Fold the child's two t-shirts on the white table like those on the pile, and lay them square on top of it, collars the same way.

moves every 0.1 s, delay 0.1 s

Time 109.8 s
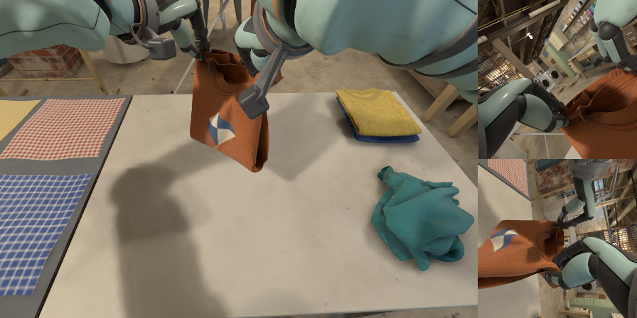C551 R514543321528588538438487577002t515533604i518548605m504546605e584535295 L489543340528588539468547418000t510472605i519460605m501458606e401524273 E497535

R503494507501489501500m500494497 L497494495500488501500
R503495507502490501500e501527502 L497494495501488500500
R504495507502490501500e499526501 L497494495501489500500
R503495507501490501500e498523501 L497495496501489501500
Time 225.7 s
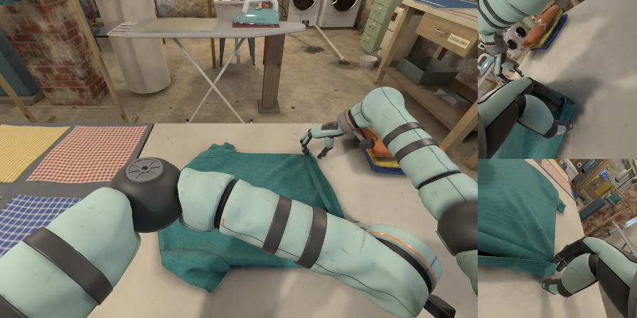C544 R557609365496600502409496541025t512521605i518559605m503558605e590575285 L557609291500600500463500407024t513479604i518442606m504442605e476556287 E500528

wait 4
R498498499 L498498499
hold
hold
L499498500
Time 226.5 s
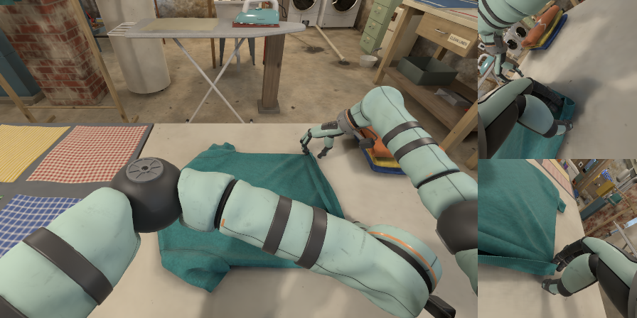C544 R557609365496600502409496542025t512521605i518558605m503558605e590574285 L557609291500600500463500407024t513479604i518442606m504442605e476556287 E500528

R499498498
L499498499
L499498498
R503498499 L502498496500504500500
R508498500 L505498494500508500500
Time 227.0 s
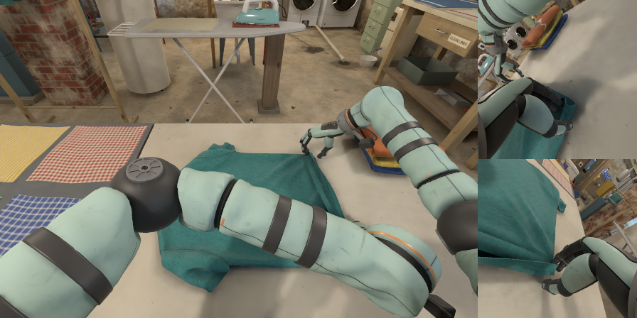C544 R557609365496600502409496541025t512521605i518558605m503558605e590574285 L557609291500600500462500407024t513479604i518442606m504442605e476556287 E500528

R510498501 L506499493500510500500
R510498501 L505499493500511500500
R509497500 L505498494500512500500
R508498500 L504498494500513500500
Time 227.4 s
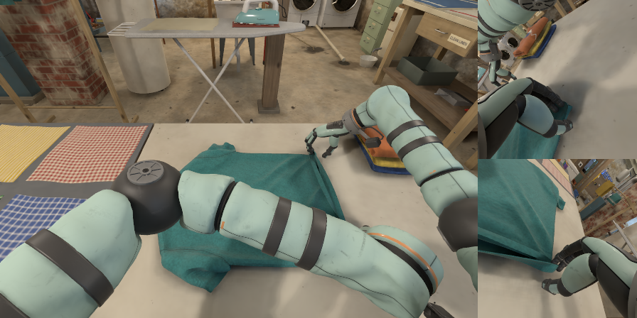C544 R562609366496600502409496542025t512521605i518558605m503558605e590573286 L560609289500600500448500414024t513479604i518442606m504442605e475557287 E500528

R507498500 L502498495500512500500
R506497499 L501497496500511499500
R506491499500502500500 L500493497500507499500
R505484498500504500500 L499487497
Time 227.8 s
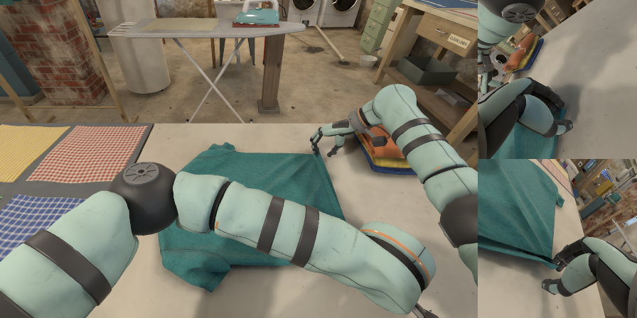C544 R565609366496600501409496542025t512521605i518558605m503558605e590571286 L561608287500600500434500425024t513479604i518442606m504442605e473558288 E500528

R503477496500504499500 L499480497
R503473495500504499500 L498476497
R502475494500505500500 L497477498
R501478494500507500500 L496481499500499500500
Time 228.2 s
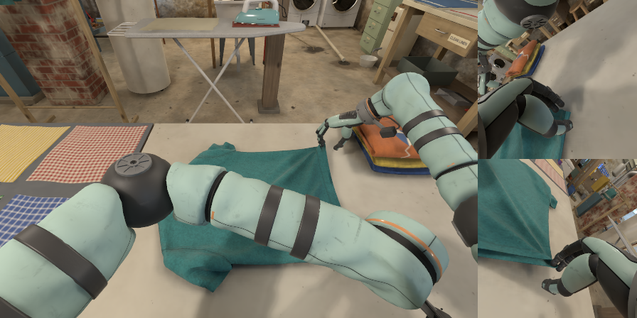C544 R567599366497600502412497548025t512521605i518558605m503558605e595569284 L561600287500600500434500425024t513479604i518442606m504442605e473553289 E500529

R500481493500508500500 L495483498500498500500
R500483492500509500500 L493484498500498500500
R501484491499509500500 L490484498500498500500
R501484490499509500500 L487485498500498500500
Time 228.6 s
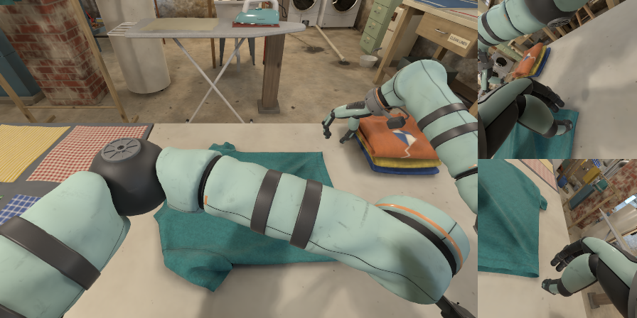C544 R568592363498600502419497559025t512521605i518558605m503558605e601569281 L559593286500600500436500424024t513479604i518442606m504442605e471548289 E500528

R500484488500509500500 L485486498500498500500
R500485488500509500500 L483486497500498500500
R500486487499508500500 L481487497500498501500
R500487486499508499500 L480489497500498501500
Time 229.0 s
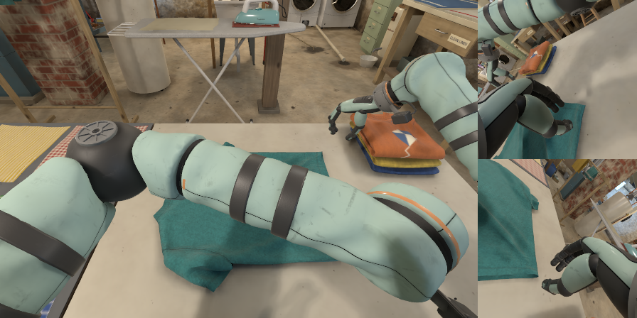C544 R569586358498600502428497569025t512521605i518558605m503558605e607568277 L552588285501600500438500422024t513479604i518442606m504442605e465543291 E500528

R500488486499508499500 L479490497500498500500
R499489486499508500500 L478490497500498500500
R499491486500508500500 L477490498500498500500
R499492485500507500500 L477492498500498501500
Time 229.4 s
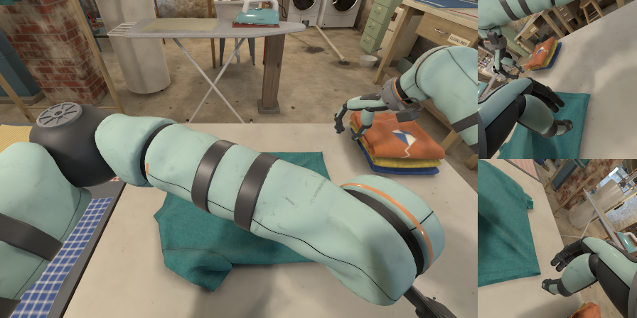C544 R569581353499600501437499578025t512521605i518558605m503558605e613566273 L543584285501600500440501420024t513479604i518442606m504442605e457539292 E500529

R498492485499507500500 L477493498500498501500
R498493485499506500500 L478494497
R498494486499506500500 L478494497500499500500
R498495487500505500500 L480495498500498500500e482501501
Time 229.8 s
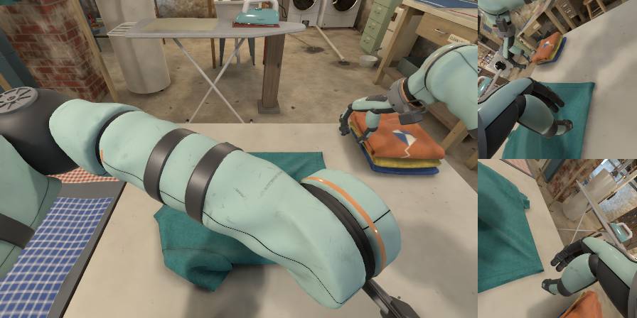C544 R569579347499600500446499584025t512521605i518558605m503558605e617564270 L533581284500600500442501418024t513479604i518442606m504442605e449535293 E500528

R498496492500503500500 L487497499
hold
hold
hold
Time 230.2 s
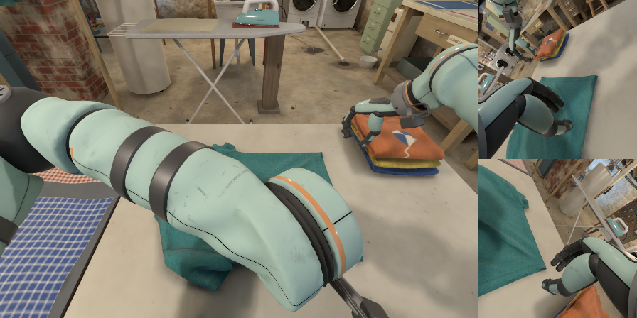C544 R569578344499600500449500586025t512521605i518558605m503558605e618564269 L529581284500600500443500418024t513479604i518442606m504442605e446536293 E500528

hold
hold
R498499501500502499500t500497500i500503500m500503500 L494497508500499500500
R497500503500503499500 L490496518500497500500
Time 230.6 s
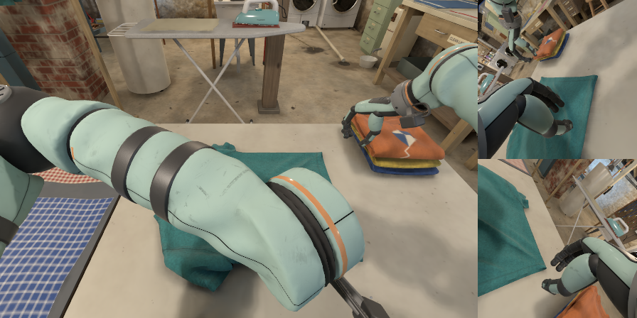C544 R568579345500600500450500587026t512520605i518558605m503558605e618564269 L528581286500600500444500417024t513479604i518442606m504442605e445536293 E500528

R496501505500504500500 L487497522500496500500
R497501506500504500500 L487497523500496500500
R498501506500504500500 L487497524500496500500
R497501505500504500500 L486497525500495500500
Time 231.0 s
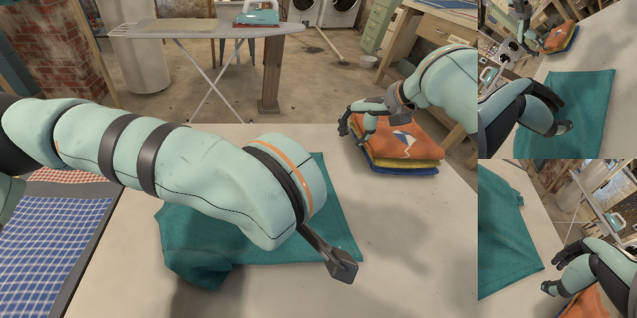C544 R568580348500600500455500589030t512518605i518561605m503561605e616564271 L523580296500600500449500414024t513479604i518442606m504442605e438538293 E500528

R496501505501505500500 L485497526500495500500
R497502506501505500500 L484498527501495500500
R497502506500505500500 L484498529501495500500
R496502505500505500500 L484499529500495500500e487511499
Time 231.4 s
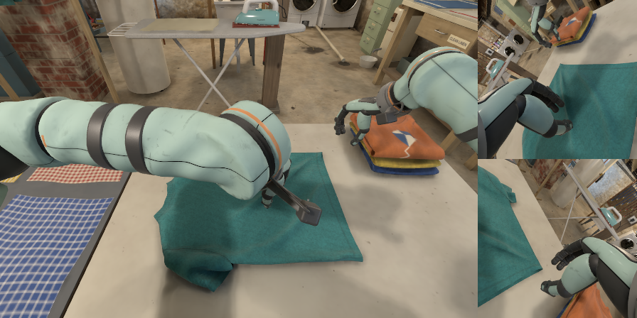C544 R566581351499600500462500593030t512518605i518561605m503561605e614564273 L517580309500600500456500410024t513479604i518442606m504442605e431540292 E500528

R496503505500505499500 L483499530500494500500e488511499
R497503506500505500500 L482499531501493500500
R497503506501504500500 L481500531501493500500
R497503505501504500500 L480501531501493500500
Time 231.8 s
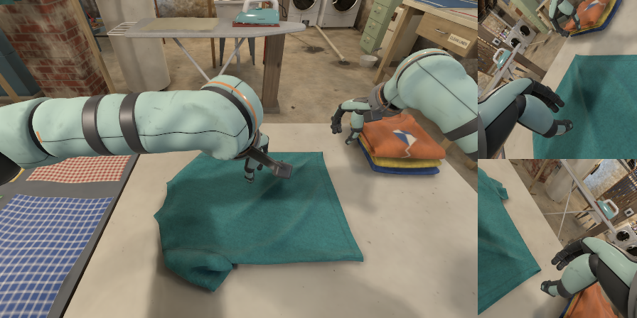C544 R565583353500600500469500595030t512518605i518561605m503561605e612565274 L509580323500600500465500406024t513479604i518442606m504442605e426543291 E500528

R496503504500504500500 L480502532500493500500
R496503505500504500500 L480502532500492500500
R497504505500505500500 L480504532501492500500
R497504505500505499500 L480505531501493500500
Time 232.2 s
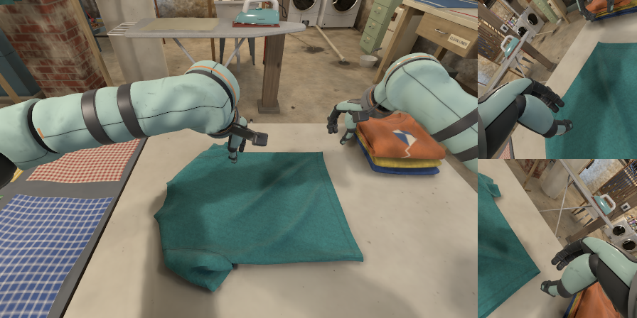C544 R564586356499600500475500597030t512518605i518561605m503561605e610566276 L500582338500600499476499403024t513479604i518442606m504442605e424545290 E500528

R497504504500504499500 L482505531501493500500
R497505504501504500500 L483505530501493500500
R496506504501504500500 L485506529501493500500
R496506505500504500500 L487507527501493500500
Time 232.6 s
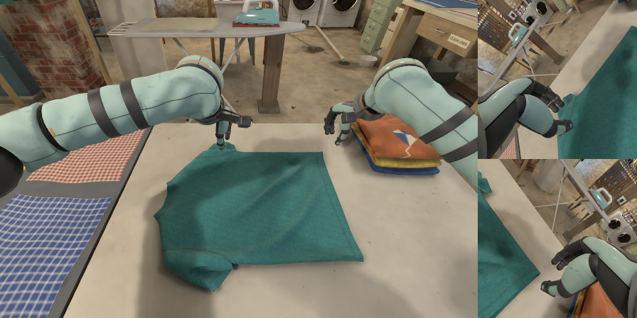C544 R563589358500600500482500598030t512518605i518561605m503561605e608567277 L493585352500600499486499401024t513479604i518442606m504442605e425548291 E500528

R497506505500505500500 L488507526501494500500
R496507505500505500500 L490508525501495500500
R496509504500505500500 L491511523501496500500
R496510504501505500500 L492515521500496500500
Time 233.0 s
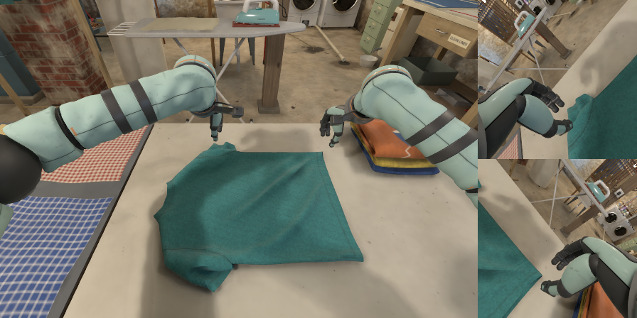C544 R562593361500600500489500599030t512518605i518561605m503561605e605569279 L488590363500600500494500400024t513479604i518442606m504442605e429551292 E500528

R496511504501505500500 L493517520501496500500
R496512504500505500500 L494517519501497500500
R496512504500505500500 L495517517501497500500
R496510503500504500500 L496516514
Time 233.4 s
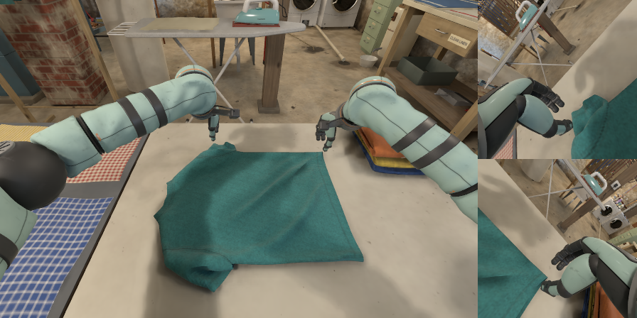C544 R560599364500600500497500600030t512518605i518561605m503561605e602571280 L485598372500600500500500400024t513479604i518442606m504442605e435555293 E500528

R498505501 L497509507501499500500
hold
L500498498
hold
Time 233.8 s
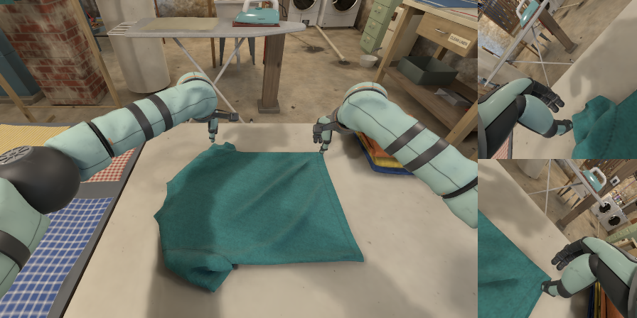C544 R559601364500600500498500600030t512518605i518561605m503561605e601572280 L485601375500600500501500400024t513479604i518442606m504442605e437556293 E500528

R499499499 L500499498
R500503500 L499503499
R500507501 L499507500
R500509501 L499509500
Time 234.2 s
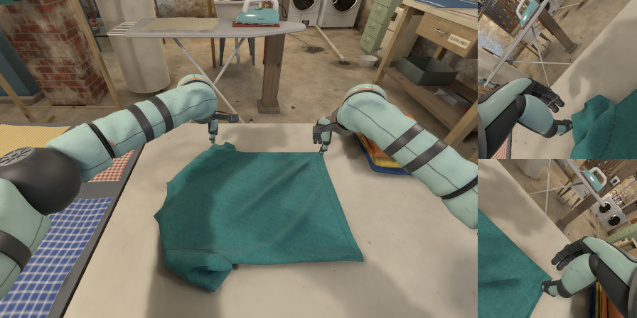C544 R560603365500600500498500600030t512518605i518561605m503561605e601573280 L485603375500600500501500400024t513479604i518442606m504442605e437557293 E500528

R501511500 L499510499
R501511500 L499511498
R500511499 L499512498
R499510499 L499510499
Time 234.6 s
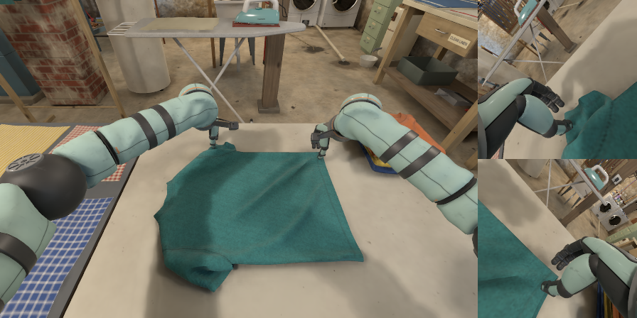C544 R560608365500600500498500600030t512518605i518561605m503561605e600575279 L484608375500600500501500400024t513479604i518442606m504442605e438560292 E500528

R499508499 L500508499
R499504499 L500504498
hold
Rt501500500 L499501498
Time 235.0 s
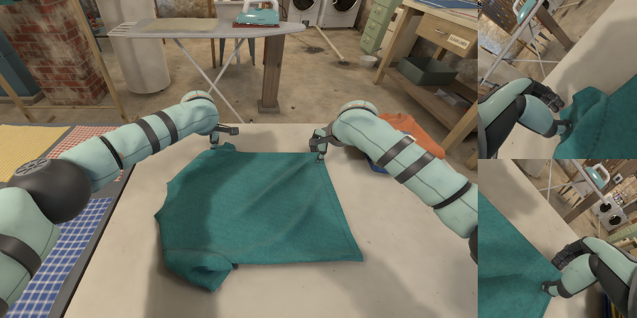C544 R560611366500600500498500600030t512518604i518561605m503561605e600577280 L485611376500600500501500400023t512478604i518442606m504442605e439562293 E500528

hold
L499500499t500502500
Rt501503500i500498500m500497500 Lt500499500i500505499m500502500
R500501498t501505500i500496500m500495500 L499500498t500497500i500507499m500504500
R500501496i500496500m500495500 L499500497t500497501i500506500
R499501496i500496500m500495500 L499500497i500504500m500504500
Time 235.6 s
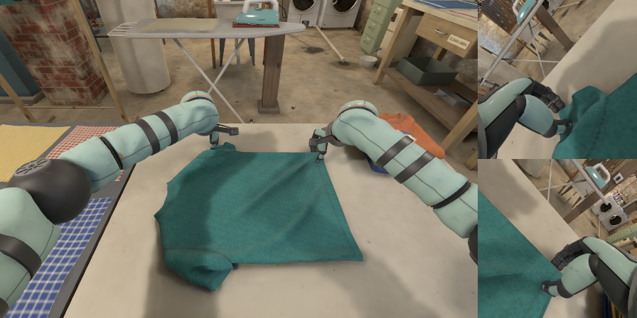C544 R560611365500600500498500600025t512520604i518558605m503557605e600577279 L484611375500600500501500400018t513476604i518447605m504445605e438562293 E500528

R499501496t501504500i500496500m500495500 L499500497t500497500i500505500m500504500
R500501496t501504500i500496500m500495500 L500501497t500496500i500505500m500504500
R500501496i500495500m500495500 L500501497t500496500i500505500m500504500
R500501496t501503500i500495500m500495500 L499500497t500496500i500506500m500504500
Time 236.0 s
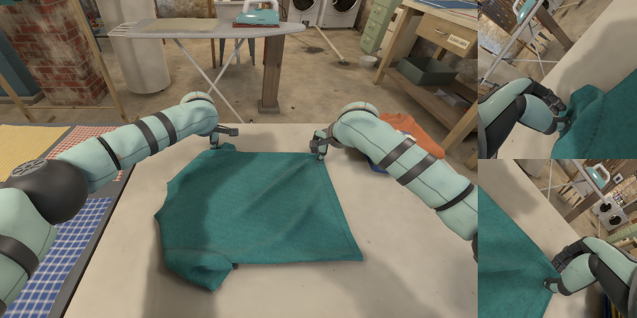C544 R560611364500600500498500600015t512525604i518553605m504552605e601577279 L485611375500600500501500400009t512473604i518452606m504450605e438562293 E500528

R499500496t501503501i500495500m500494500 L499500497t501496500i500506499m500505500
R499500496i500495500m500494500 L499501497t500496500i500507498m500505500
R500500496t500503501i500495500m500494500 L499501497t500495500i500506498m500505500
R500501497t501504500i500495500m500494499 Lm500505500
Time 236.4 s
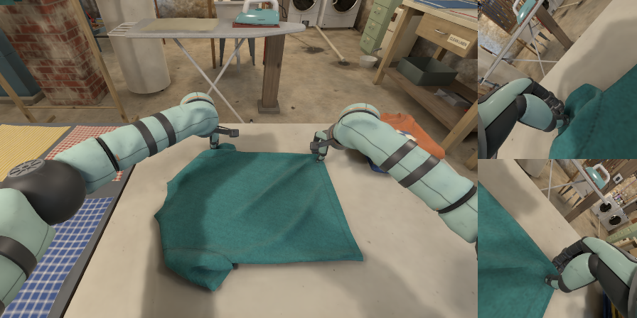C544 R560611362500600500498500600004t512530604i518548606m503545606e602577278 L485611374500600500501500400000t512469605i518457605m504455605e436562292 E500528

Rt500504500i500494499m500494499 L499501498t500499500i499500500m500506500
Rt500505500i500494499m500495499 Lm500507499
Rt500501500i500493498 Lt501492498i499505498m500503498
L499501499t501486495i499510496m500504496
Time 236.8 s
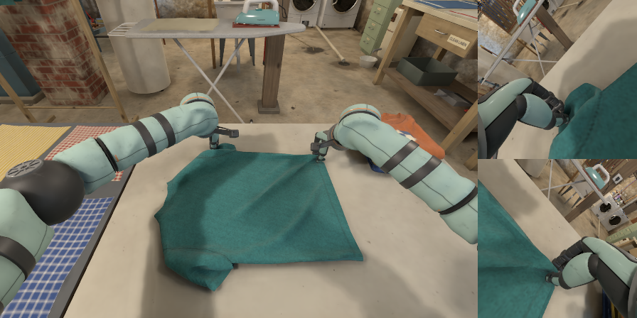C544 R560610362500600500498500600000t512532605i518545606m503542607e602577278 L485611373500600500501500400000t512469605i518456606m503458607e436562292 E500528

Rt501508498i499494498m501495498 Lt502481493i498513495m501506496
Rt502515495i498491497m501494497
Rt502520493i498488495m501492496
Rt502520492
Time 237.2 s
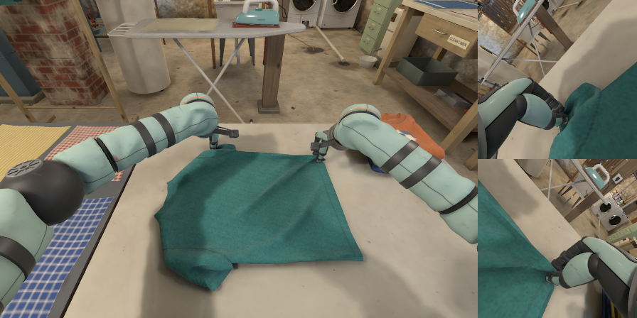C544 R560610362500600500498500600000t512532605i518543606m504541607e602577278 L485611373500600500501500400000t511468605i514457606m504458605e436562293 E500528

Rm500492495 Lm500505497
hold
Ri499487495
Rm502493496 Lt503481493
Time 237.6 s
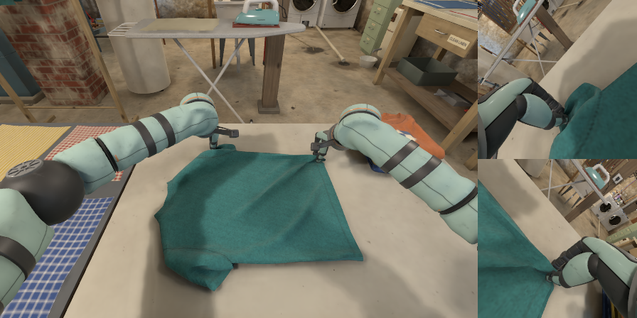C544 R560610362500600500498500600000t513533605i519543606m502540606e602577278 L485611373500600500501500400000t511468605i514457606m504459605e436562293 E500528

Li502513495
Rt502520493m502492497
Ri494491496
R499501499m502492496
R499500499t502520492i495489495 L498498501501500500500
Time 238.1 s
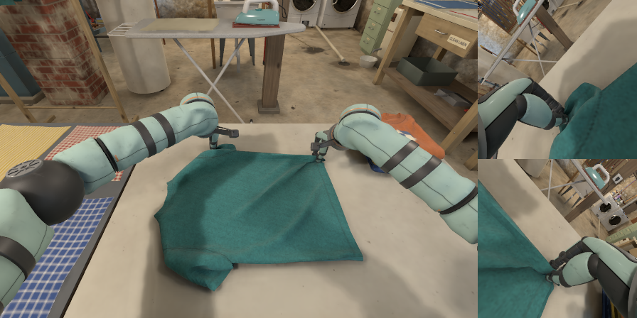C544 R560610362500600500498500600000t512533605i520542605m502539606e602577278 L485611373500600500501500400000t511468605i514457606m503459605e436562293 E500528

R500498499t503520492i497487495 L498494504502500500500
R500497499 L497492506504500500500
R499496499 L497492507505500500500
R499495498 L497493508505500500500
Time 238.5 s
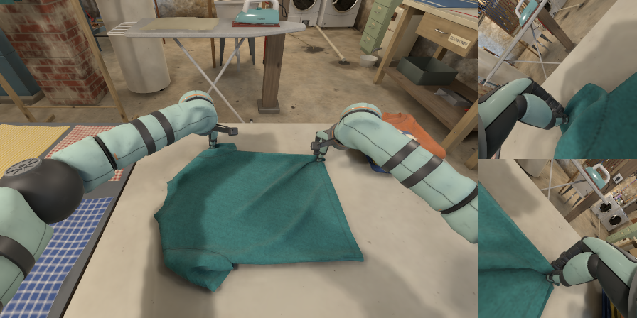C544 R560610362500600500498500600000t512533605i517543606m503540606e602577277 L484609375500600504501504400000t511468605i514457606m504459605e436561292 E500528

R499495498 L496495510506500500500
R500496499 L496497511506500500500
R500497499 L496498511505500500500
L496498510505500500500
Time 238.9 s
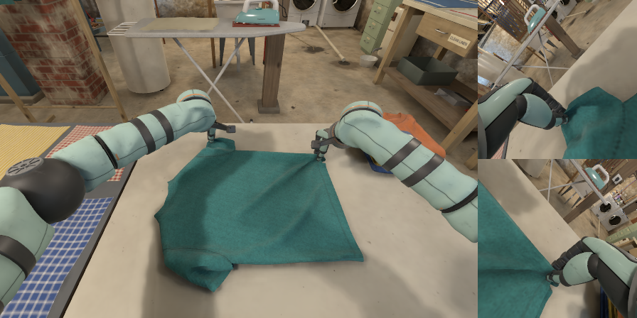C544 R560609362500600500498500600000t512533605i517543606m503540606e603576278 L482607381500599512500512401000t511468605i514457606m503459605e438561292 E500528

R499498499 L496498510505500500500
L497498506
hold
hold
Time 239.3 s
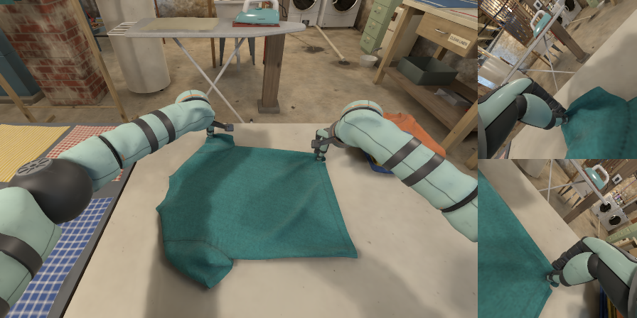C544 R560609362500600500498500600000t512533605i517543606m503540606e603576278 L481607385500599517500517401000t511468605i514457606m504459605e439562292 E500528

L499499498
hold
hold
R500499499
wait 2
R500496498501501500500 L499491495501500500500
R500494497 L498484492502500500500
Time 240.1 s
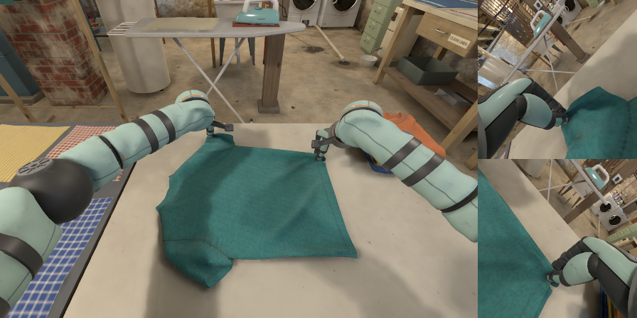C544 R560609362500600500499500600000t512533605i517543606m503540606e603576277 L481607385500599517501517401000t511468605i514457606m504459605e438561292 E500528

R499493495 L497481490e488491500
R499493495501500500500 L497480489502500499500
R500493495 L498479487502500499500
R500493495501500500500 L497479485502500500500
